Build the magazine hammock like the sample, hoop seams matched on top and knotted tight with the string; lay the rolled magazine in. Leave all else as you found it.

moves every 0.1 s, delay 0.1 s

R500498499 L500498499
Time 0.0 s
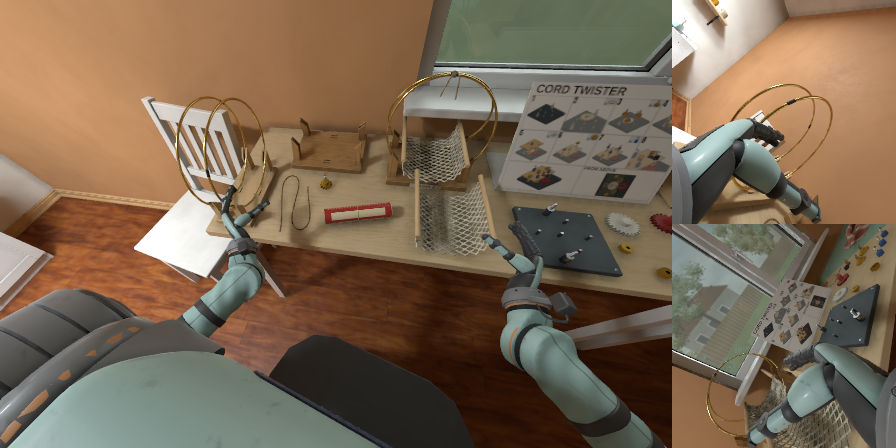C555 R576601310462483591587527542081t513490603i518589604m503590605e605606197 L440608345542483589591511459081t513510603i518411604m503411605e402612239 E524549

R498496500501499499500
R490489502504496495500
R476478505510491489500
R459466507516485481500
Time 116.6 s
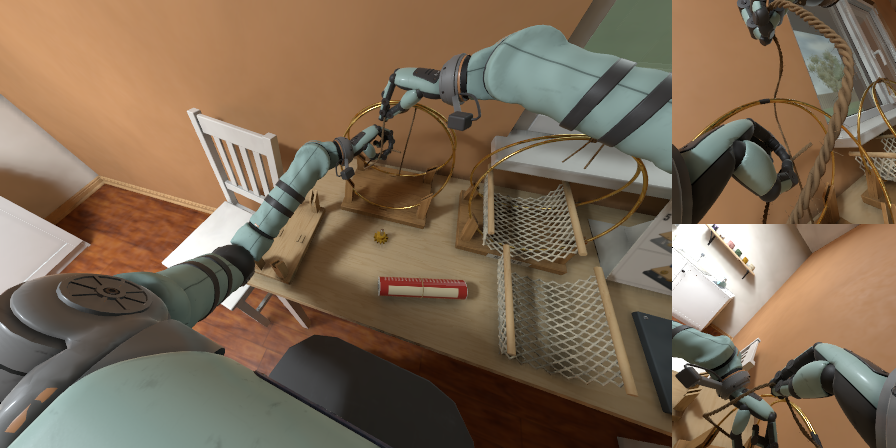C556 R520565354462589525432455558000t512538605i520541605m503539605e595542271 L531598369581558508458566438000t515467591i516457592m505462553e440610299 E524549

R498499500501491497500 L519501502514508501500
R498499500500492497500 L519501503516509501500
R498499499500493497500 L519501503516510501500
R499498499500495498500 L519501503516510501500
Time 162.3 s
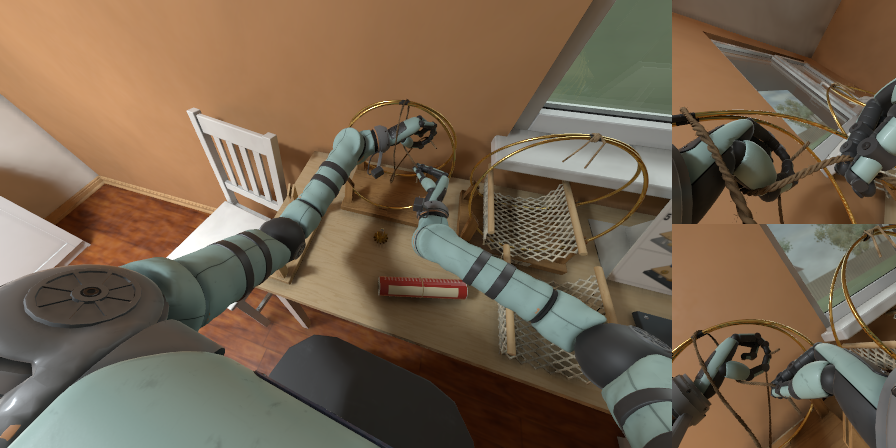C556 R545605358456509589587479545000t512537605i517542605m504539606e590596254 L555595375585550515451586489000t515467591i516457592m505462553e467599307 E524549

hold
hold
hold
hold
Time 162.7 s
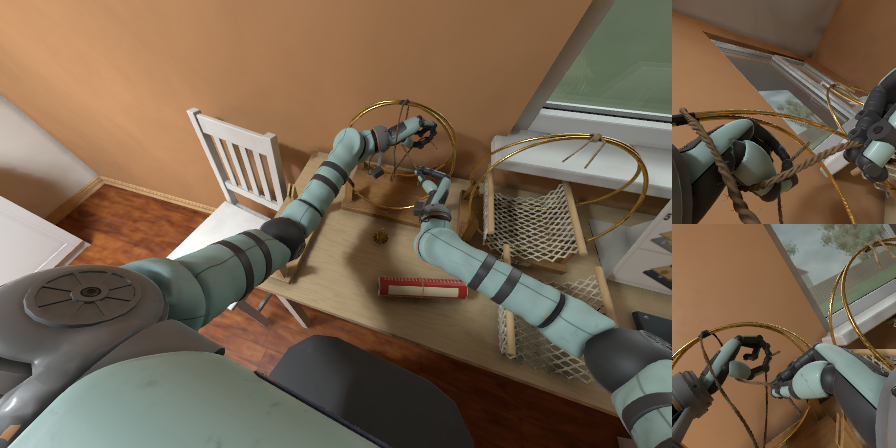C556 R545604356455511589586476546000t512537605i517542605m504539606e592596253 L555595375585551515451586489000t515467591i516457592m505462553e467599307 E524549

R499497497 L489499496500501502500
R498497494 L480500494500502505500
R497497492 L476501494500503507500
R498496492 L476501494500503507500
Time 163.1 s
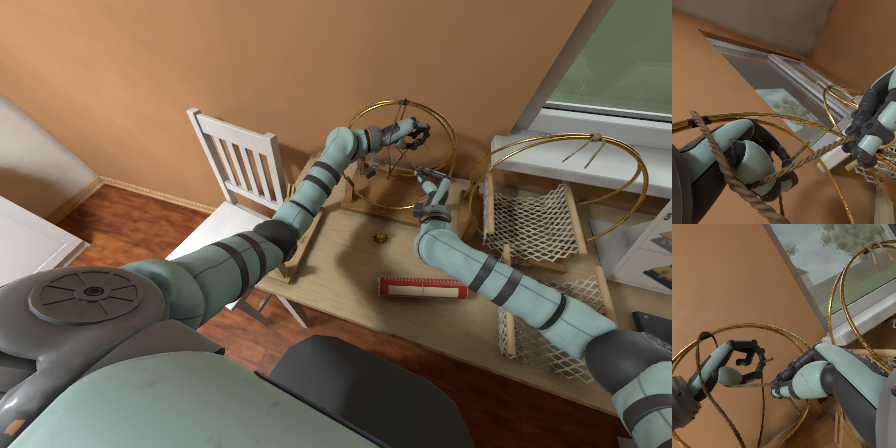C556 R545604355455511589586477546000t512537605i517542605m504539606e592596252 L549596374583555514446584490000t515467591i516457592m505462553e463601307 E524549

R498496493 L477501493501503506500
R499497494 L477501493500503506500
L476501494500504506500
R500498498 L476501494500503506500
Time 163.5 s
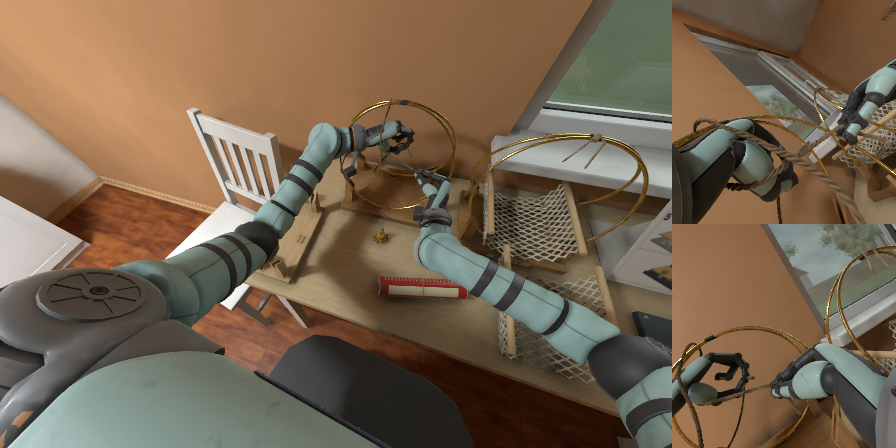C556 R544603352455511589586477546000t512537605i517542605m504539606e593597251 L538597372577563510438578493000t515467591i516457592m505462553e453603308 E524549

L476500495500503507500
L476499495500503507500
L475497496499502506500
L473496498498502506500
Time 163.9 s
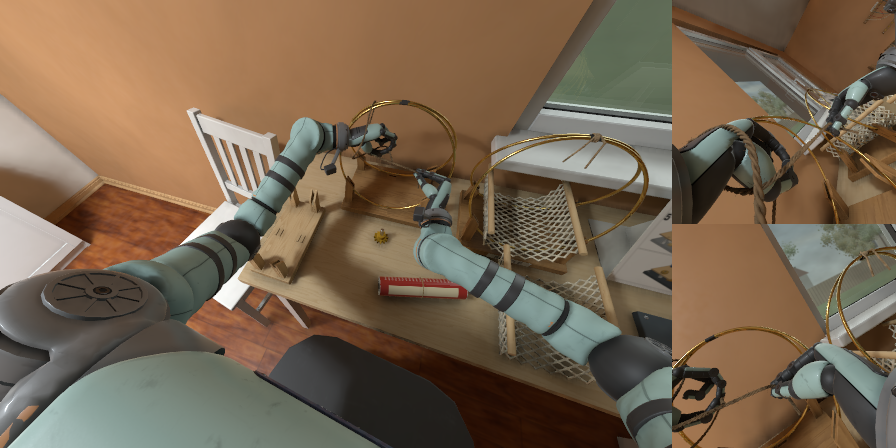C556 R544603352455511589586477546000t512537605i517542605m504539606e593597251 L529598370572569508431572496000t515467591i516457592m505462553e444602308 E524549

L472496499499501507500
L472494499499501506500t501491495
L472491498498501505500
R500497498500500499500 L473487498498500504500
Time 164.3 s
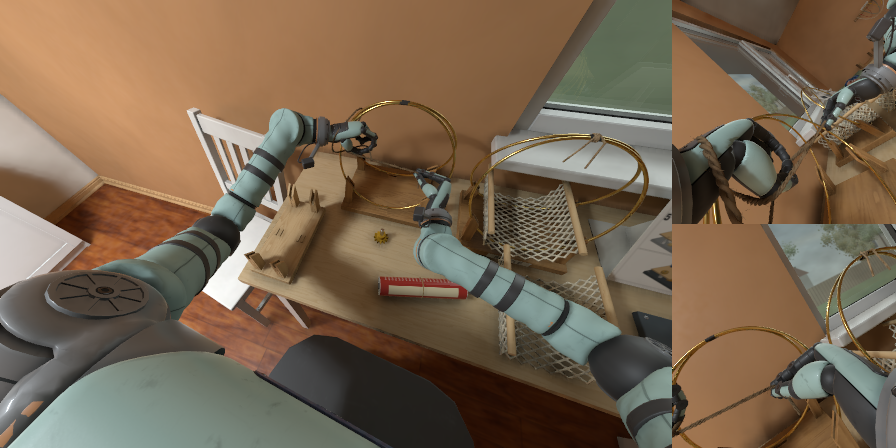C556 R544603352455511589586476546000t512537605i517542605m504539606e594597251 L515597370564576505424565495000t515467591i516457592m505462553e433599310 E524549

R498489497501498495500 L476481498499499501500
R496480496501496491500e510486505 L479475496499498498500
R494472495501495487500e513480507 L480472496498497497500
R493467495502494485500e514477507 L481472496498497496500
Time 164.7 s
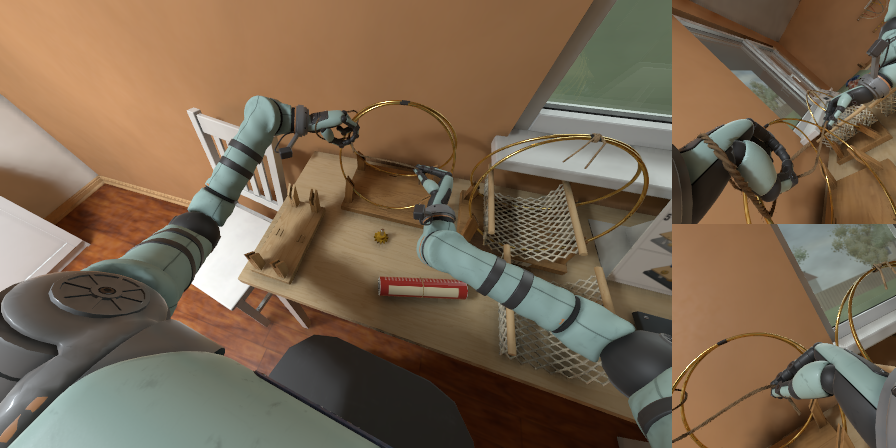C556 R543598351453515587581468549000t512537605i517542605m504539606e596594251 L505588369564577505424564492000t515467591i516457592m505462553e424596310 E524549

R493465495502493484500 L481471496499497496500
R493465495502494484500 L482471496499497496500
R492465494502494484500 L481470496500497496500
R492465494502493484500 L482469495500497496500
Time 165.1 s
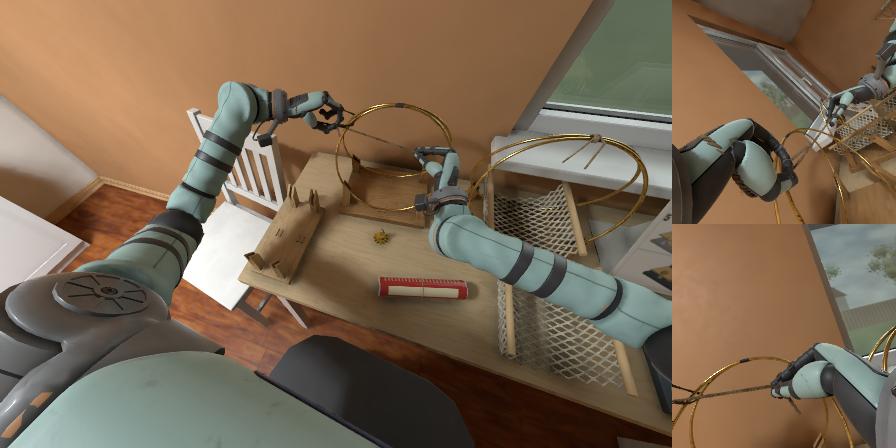C556 R539584350450524583566448555000t512537605i517542605m504539606e602583254 L496577368568573506428568487000t515467591i516457592m505462553e417593309 E524549

R496464495502494484500 L485469496500497496500
R500465497502496485500 L489469497501498495500
R506468501503499487500 L494471498503498496500
R512472505504501489500 L497472500503498496500
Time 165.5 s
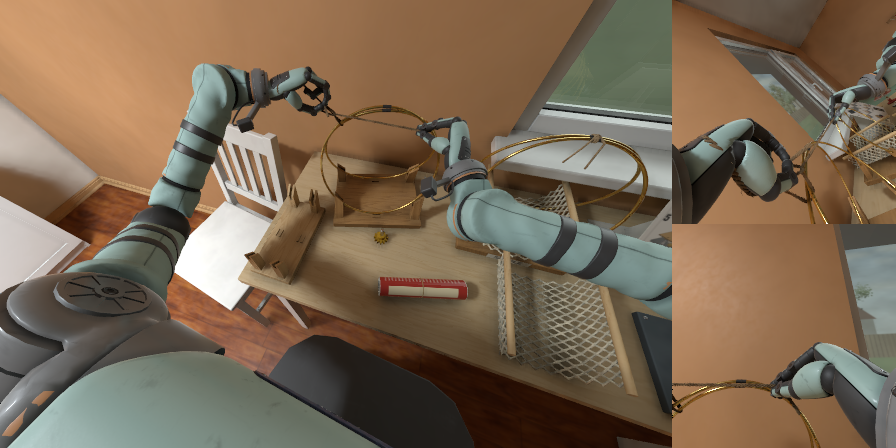C556 R538569349451534580548433557000t512537605i517542605m504539606e607569257 L492565367572569509433572485000t515467591i516457592m505462553e412590309 E524549

R517475507504503491500 L499471500503499496500
R520476507503504492500 L500471500504499496500
R521477507503505493500 L501472500504499496500
R522478508504505493500 L501472501504499496500
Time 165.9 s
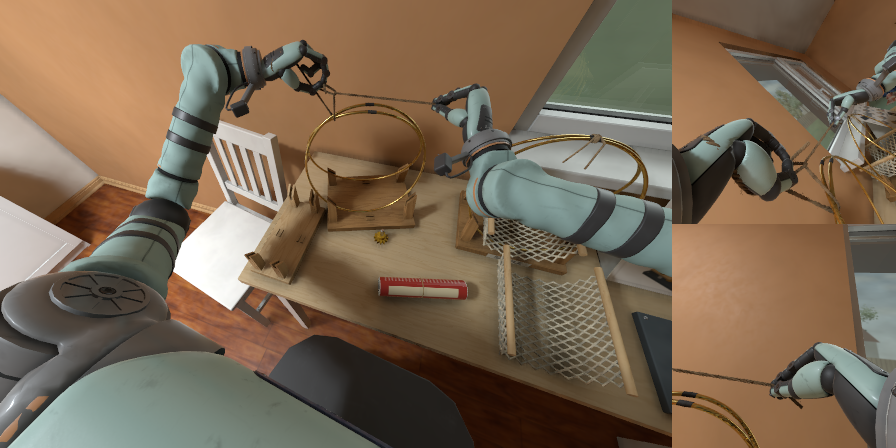C556 R544559353459537584540424552000t513536606i517542605m504538605e610559257 L492554368576564513437577487000t515467591i516457592m505462553e413587311 E524549

R522479509504505493500 L501472501504499496500
R521479509504505493500 L502473500504499496500
R521479509504505493500 L502473500504499496500
R520478508504505493500 L502472500504499496500
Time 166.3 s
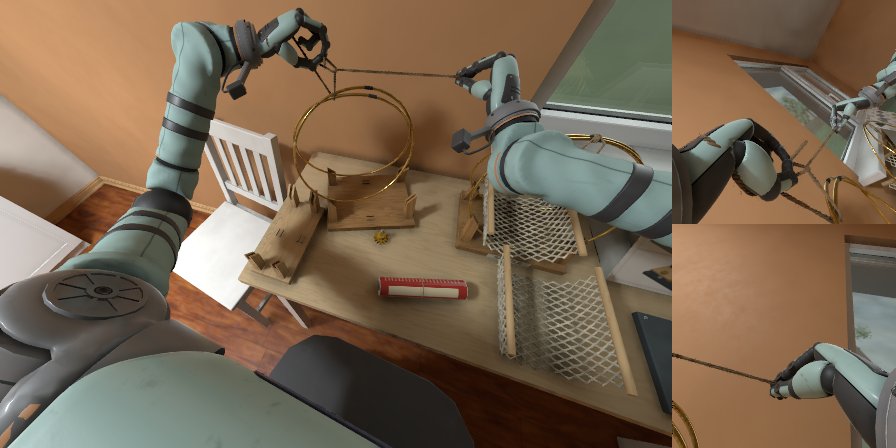C556 R553551358469536588534417545000t513536605i517542605m504538605e611553257 L493543369579558517442581490000t515467591i516457592m505462553e415584314 E524549

R519480507503505493500 L502474500504499497500
R516482506503504494500 L503477500503499497500
R509489504 L503486500
L501495499501500499500
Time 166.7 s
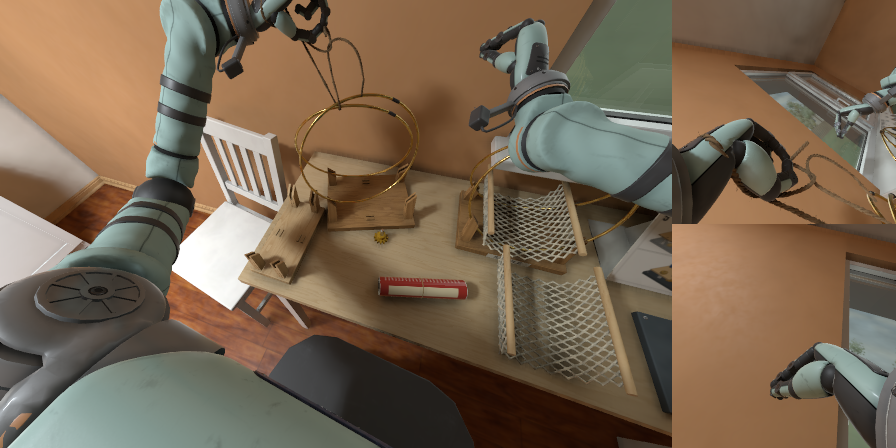C556 R560543361478534591528413539000t512536605i517542605m504538605e612548257 L494533370582554520446584494000t515467591i516457592m505462553e417580317 E524549

Rt500501499i500499500m499504500
hold
Ri500499500 L501498498
R501498498
